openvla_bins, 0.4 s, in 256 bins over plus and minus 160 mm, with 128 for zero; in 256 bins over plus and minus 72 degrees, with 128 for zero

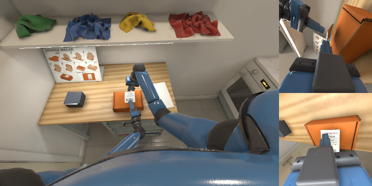R -78 -29 857, -34 52 78, 94 12 33, 0. L -65 69 821, -29 -81 50, 0 53 85, 0. Base. Camera 854, 0 -53 -85

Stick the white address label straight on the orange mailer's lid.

128 128 128 128 128 128 0 131 129 128 128 128 128 0 128 128 128
